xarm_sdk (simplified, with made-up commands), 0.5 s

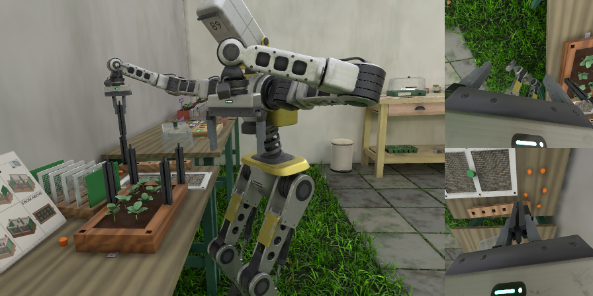R 401 -530 310, 0 0 -100, 90 -44 0, 26. L 350 361 292, 0 0 -100, 50 -87 0, 110. Base. Camera 730 945 457, -49 -84 -23, -86 52 -5
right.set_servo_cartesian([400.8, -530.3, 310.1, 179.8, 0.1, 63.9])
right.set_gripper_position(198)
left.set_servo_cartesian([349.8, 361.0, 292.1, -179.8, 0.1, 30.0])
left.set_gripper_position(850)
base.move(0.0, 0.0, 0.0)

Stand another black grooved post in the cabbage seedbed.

right.set_servo_cartesian([401.5, -529.1, 311.1, 179.7, 0.1, 63.9])
right.set_gripper_position(10)
left.set_servo_cartesian([348.8, 362.6, 292.1, -179.9, 0.0, 30.5])
base.move(5.5, 0.4, 15.5)
